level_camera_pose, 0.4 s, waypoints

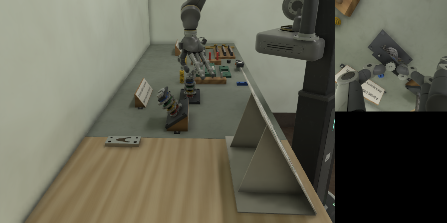R 98 425 1508, 0 100 0, 59 0 -81, 26, tips 0 -26 158, 30 124 158, 0 23 160, -30 123 158. Base. Camera 552, -1 38 92, 100 3 0
R525606627500600500559500419026t500500500i500500500m500500500r500500500 B500500500

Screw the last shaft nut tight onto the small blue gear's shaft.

R525607627500600500579500439026i500502499r500501499
